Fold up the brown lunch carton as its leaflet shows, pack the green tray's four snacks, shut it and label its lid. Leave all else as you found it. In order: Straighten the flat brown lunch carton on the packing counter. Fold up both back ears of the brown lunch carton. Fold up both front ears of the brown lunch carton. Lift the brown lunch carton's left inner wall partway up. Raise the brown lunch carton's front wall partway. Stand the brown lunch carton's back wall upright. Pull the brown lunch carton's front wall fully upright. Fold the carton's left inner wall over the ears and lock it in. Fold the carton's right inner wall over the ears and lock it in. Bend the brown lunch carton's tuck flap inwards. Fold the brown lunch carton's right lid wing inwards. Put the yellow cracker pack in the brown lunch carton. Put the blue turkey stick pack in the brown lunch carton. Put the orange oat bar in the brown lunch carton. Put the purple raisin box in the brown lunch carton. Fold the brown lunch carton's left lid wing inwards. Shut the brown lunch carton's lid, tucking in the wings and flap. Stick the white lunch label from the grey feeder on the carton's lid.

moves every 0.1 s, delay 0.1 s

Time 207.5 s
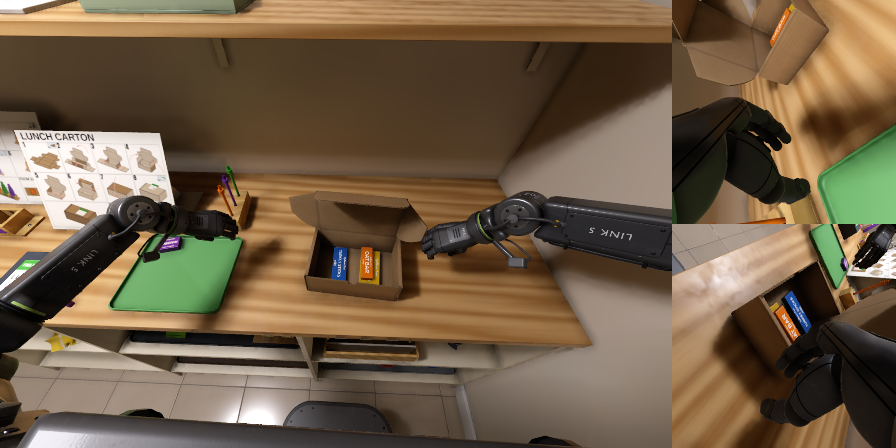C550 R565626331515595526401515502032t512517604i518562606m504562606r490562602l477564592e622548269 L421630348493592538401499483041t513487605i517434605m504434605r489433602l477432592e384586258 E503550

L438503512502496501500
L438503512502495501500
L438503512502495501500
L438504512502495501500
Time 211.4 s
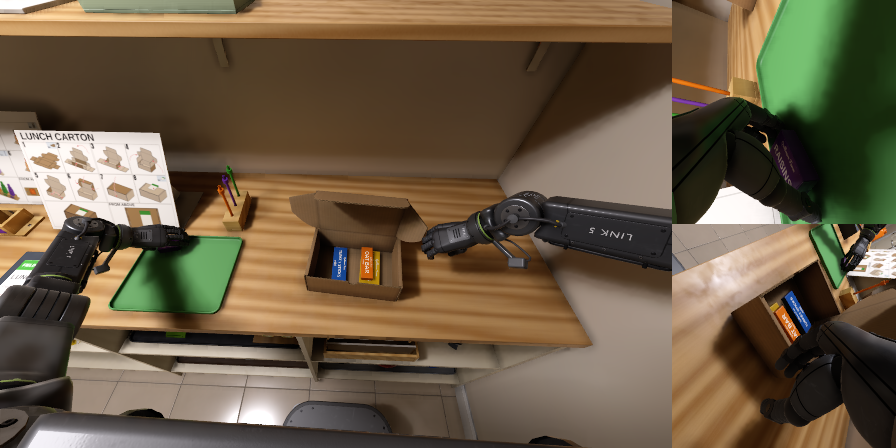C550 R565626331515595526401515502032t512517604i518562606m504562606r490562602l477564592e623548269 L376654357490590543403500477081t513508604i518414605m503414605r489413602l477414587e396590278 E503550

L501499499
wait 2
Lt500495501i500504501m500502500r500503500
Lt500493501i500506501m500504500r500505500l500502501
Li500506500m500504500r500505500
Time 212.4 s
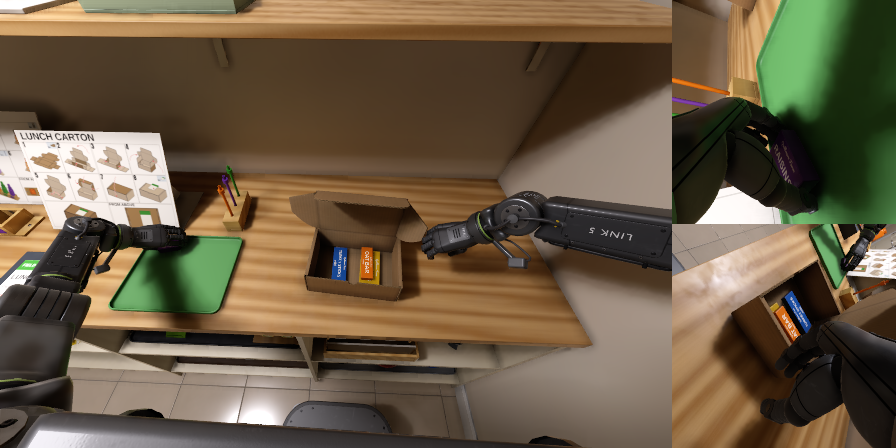C550 R565626331515595526401515502032t512517604i518562606m504562606r490562602l477564592e622548269 L376654357490590543403500477067t513500605i517420605m503421605r489421602l477416588e396590278 E503550

Lt500497500m500505500r500505500
Lt500497500i500505500m500505500r500505500l500502501
Lt500497500m500505500r500505500l500504502
Lt500497500i500505500m500505500r500505500l500504502
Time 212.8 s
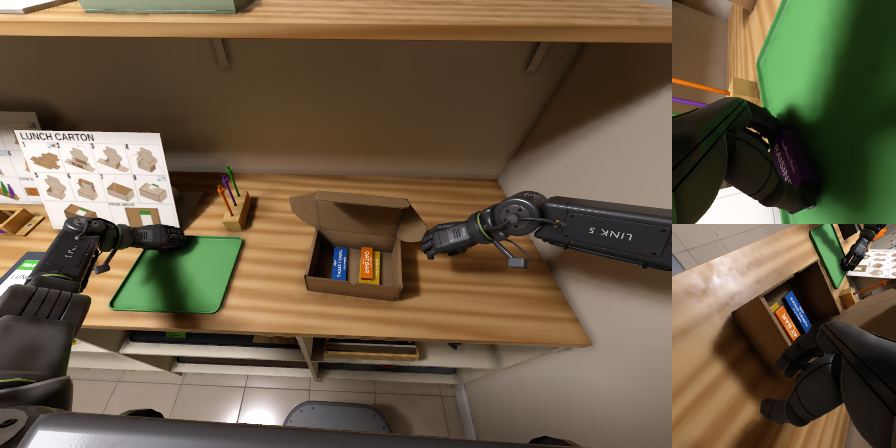C550 R565626331515595526401515502032t512517604i518562606m504562606r490562602l477564592e622548269 L376654357490590543403500477058t513496605i517425605m504426605r489428602l477418589e396590278 E503550

Lt500501500i501505500m500502500r500505500l500505502
Li501505500m500499500r500505500l500504502
Li500505500r500499500l500505501
Lt500501500i500505500m500499500r500498500l500505501
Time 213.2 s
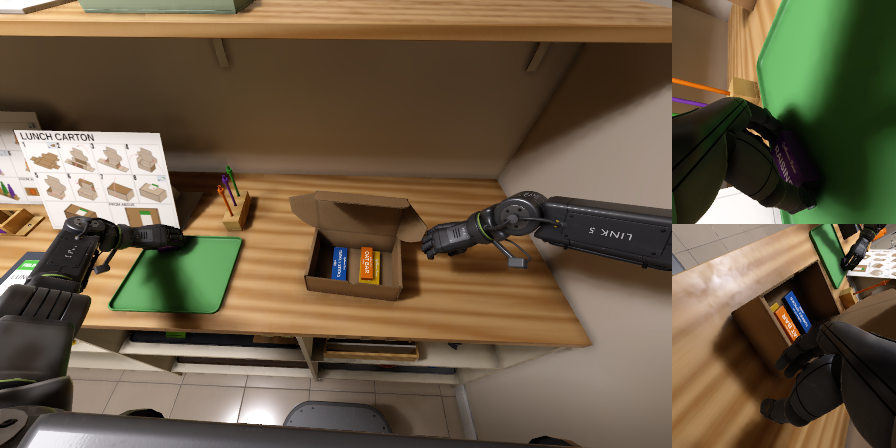C550 R565626331515595526401515502032t512517604i518562606m504562606r490562602l477564592e622548269 L376654357490590543403500477057t513498605i518429605m504428606r489432602l477424591e396590278 E503550

Lt500497500i500501500m500501500r500501500l500507500
Lt500492500i500503500m500503499r500501500
Lt500487500i500505500m500504499
L500498499t500487500i500506500r500502500
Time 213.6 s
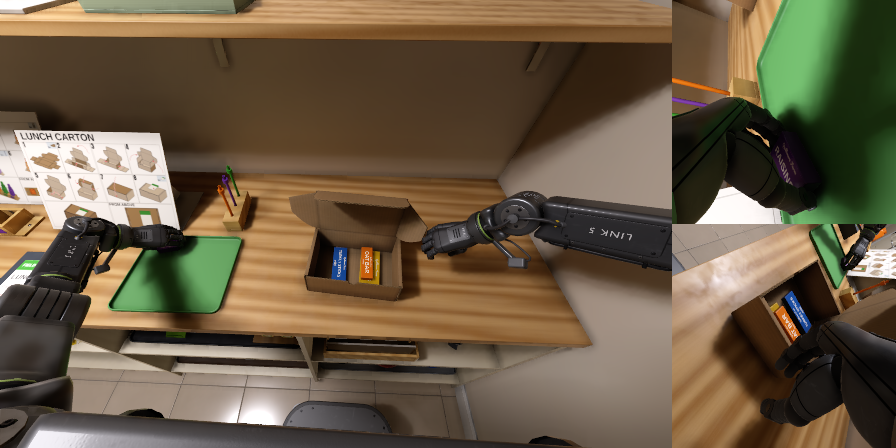C550 R565626331515595526401515502032t512517604i518562606m504562606r490562602l477564592e622548269 L376654357490590543403500477055t513497605i517430605m504429605r489432602l477433592e396590278 E503550

L501492499t500487500i500508500m500504500l500501500
L501483499t500488500
L502469498r500502500
L506459497
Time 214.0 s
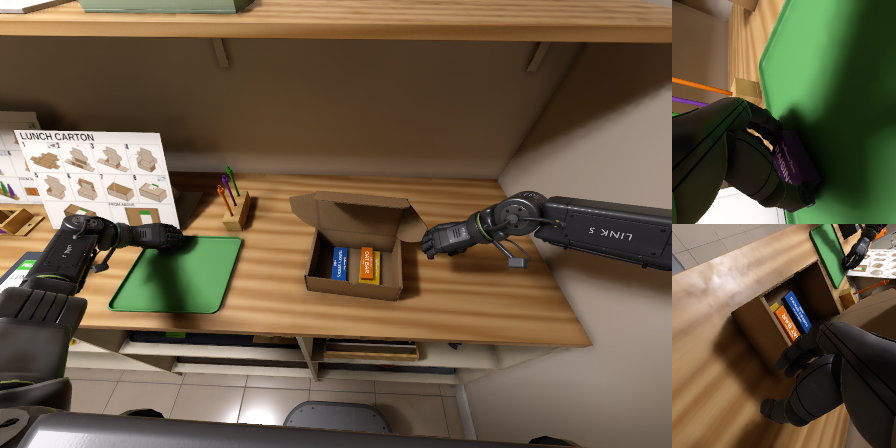C550 R565626331515595526401515502032t512517604i518562606m504562606r490562602l477564592e623548269 L376651357490590542403500477054t513496605i517430606m504429605r489433602l477433592e393589274 E503550

L523461493501501500500e480497469
L542469490500502500500e483500466
L557479486500503500500
L564485485500504499500
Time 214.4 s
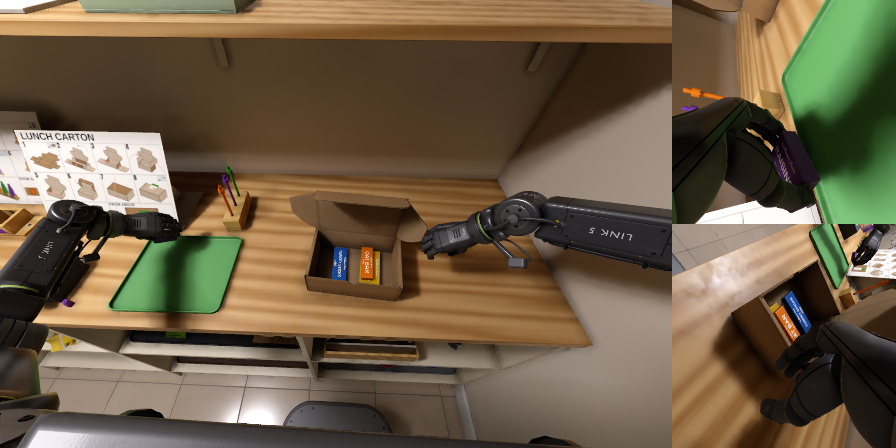C550 R565626331515595526401515502032t512517604i518562606m504562606r490562602l477564592e623548269 L385639355490590543402499478054t513496605i517430606m504429605r489434602l477434592e386588263 E503550

L566490484500504499500
L567491485500504499500
L567491485500504499500
L566491485500504499500
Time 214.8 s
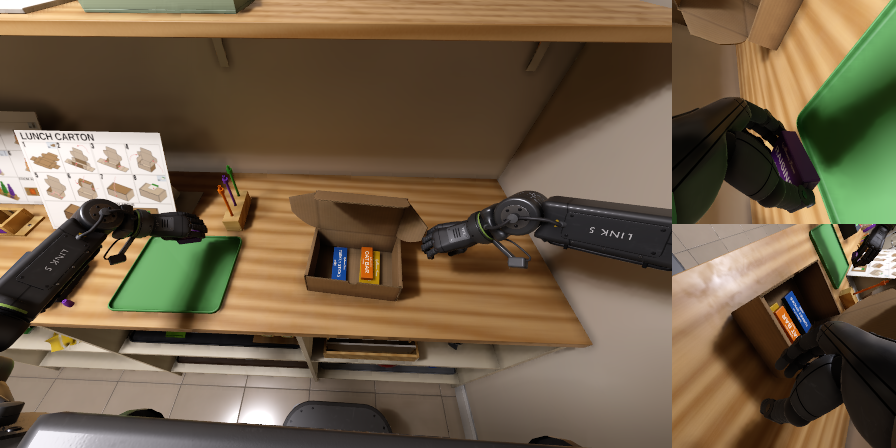C550 R565626331515595526401515502032t512517604i518562606m504562606r490562602l477564592e622548269 L408635350491590543402499482054t513496605i517430606m504429605r489434602l477434592e384586256 E503550

L566490485501504499500
L566491485500504499500
L566490485500504499500
L566491486500504499500
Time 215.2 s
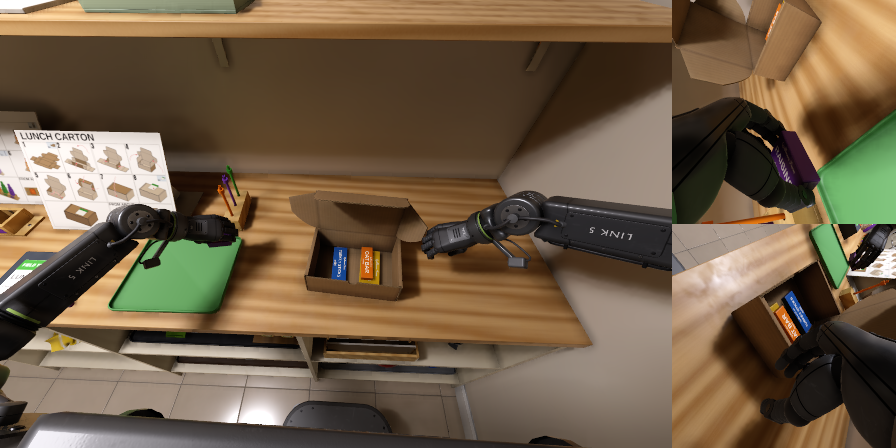C550 R565626331515595526401515502032t512517604i518562606m504562606r490562602l477564592e622548269 L432632345493590543401499487054t513496605i517430606m504429605r489434602l477434592e385588258 E503550

L566491486500504499500
L566492487501504499500
L566493488500505499500
L566496490500505499500
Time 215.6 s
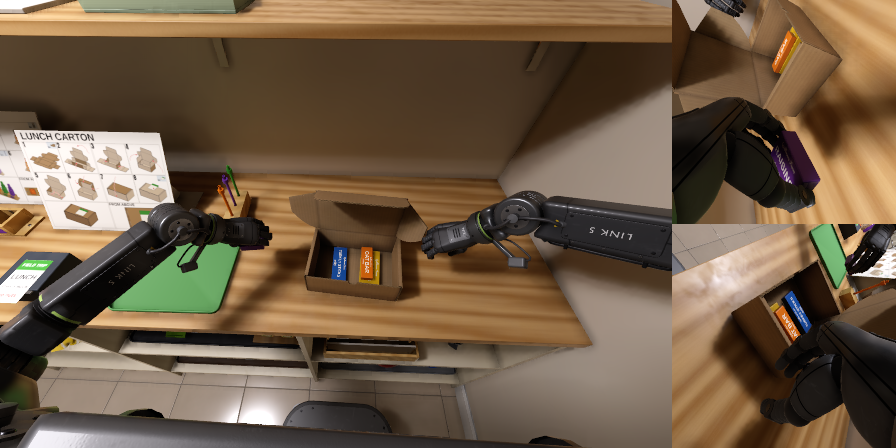C550 R565626331515595526401515502032t512517604i518562606m504562606r490562602l477564592e622548269 L455629341496590544400499491054t513496605i517430606m504429605r489434602l477434592e391595263 E503550

L566498492500506499500
L567500494500507500500
L567501496501507500500
L567503497501508500500
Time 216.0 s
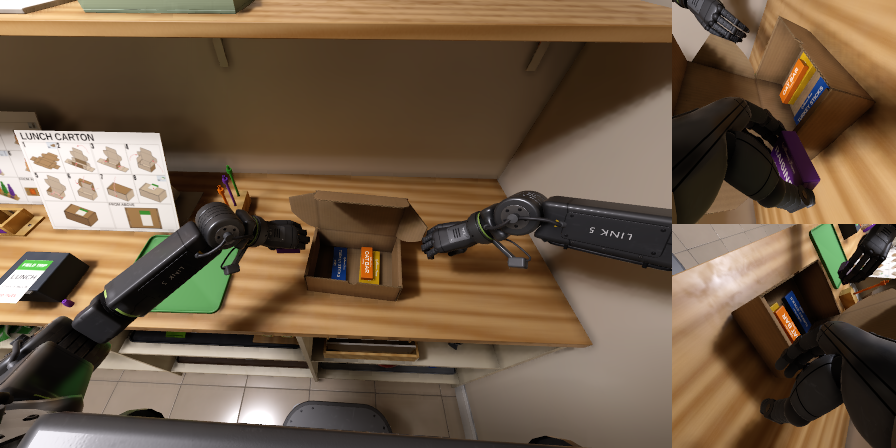C550 R565626331515595526401515502032t512517604i518562606m504562606r490562602l477564592e622548269 L479629339499590544400500499054t513496605i517430606m504429605r489434602l477434592e406604273 E503550

L566504497501508499500
L562504497500508499500
L543502497
L521500498
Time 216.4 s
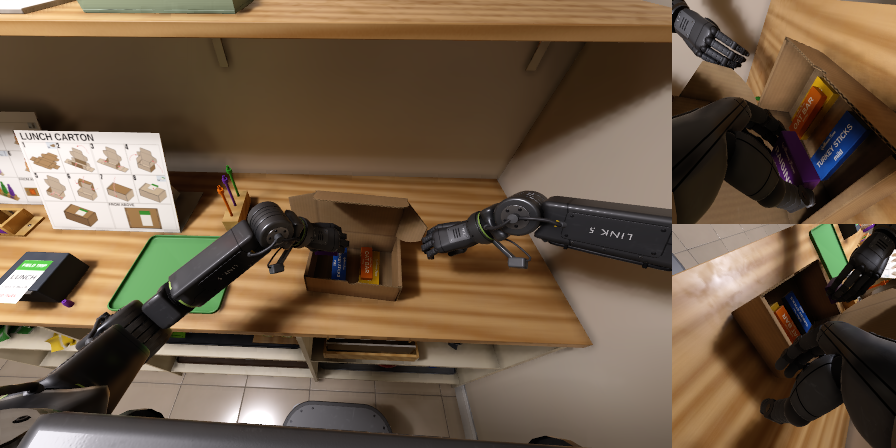C550 R565626331515595526401515502032t512517604i518562606m504562606r490562602l477564592e622548269 L502630338503590544400500508054t513496605i517430606m504429605r489434602l477434592e421610281 E503550

hold
hold
hold
hold
